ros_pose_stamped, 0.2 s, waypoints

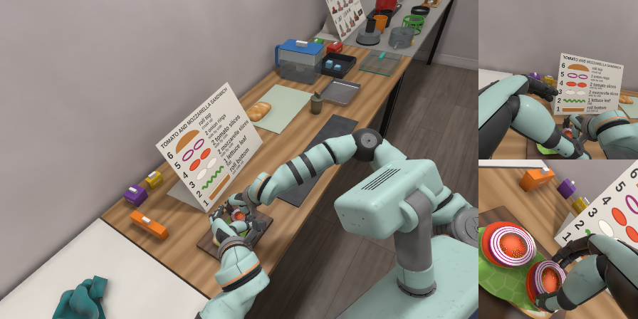R 609 128 68, 1 1 -100, 93 37 1, 49, tips 12 9 105, 20 70 106, 5 71 105. L 449 208 309, 40 -77 -49, -87 -49 6, 81, tips 13 10 103, 18 -89 104, 3 -89 105. Base. Camera 73 400 887, 63 -35 -69, -56 -82 -9
right_pose: {position: {x: 0.6091, y: 0.1277, z: 0.0683}, orientation: {x: 0.562, y: 0.827, z: 0.006, w: 0.003}}
right_gripper: {position: 0.0488}
right_thumb: {thumb_x: 0.0122, thumb_y: 0.0087, thumb_z: 0.1047}
right_index: {index_x: 0.0202, index_y: 0.0696, index_z: 0.1057}
right_middle: {middle_x: 0.0052, middle_y: 0.0705, middle_z: 0.1052}
left_pose: {position: {x: 0.4491, y: 0.2076, z: 0.3092}, orientation: {x: 0.752, y: -0.422, z: 0.424, w: 0.277}}
left_gripper: {position: 0.0806}
left_thumb: {thumb_x: 0.0127, thumb_y: 0.0103, thumb_z: 0.1033}
left_index: {index_x: 0.0178, index_y: -0.0890, index_z: 0.1043}
left_middle: {middle_x: 0.0034, middle_y: -0.0895, middle_z: 0.1053}
base: {forward: 0.0000, left: 0.0000, turn_left: 0.000}

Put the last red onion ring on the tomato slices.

right_pose: {position: {x: 0.6094, y: 0.1275, z: 0.0681}, orientation: {x: 0.562, y: 0.827, z: 0.006, w: 0.003}}
right_gripper: {position: 0.0514}
right_thumb: {thumb_x: 0.0122, thumb_y: 0.0081, thumb_z: 0.1047}
right_index: {index_x: 0.0202, index_y: 0.0721, index_z: 0.1057}
right_middle: {middle_x: 0.0052, middle_y: 0.0714, middle_z: 0.1051}
left_pose: {position: {x: 0.4490, y: 0.2077, z: 0.3092}, orientation: {x: 0.752, y: -0.422, z: 0.425, w: 0.276}}
base: {forward: 0.0000, left: -0.0002, turn_left: 0.000}
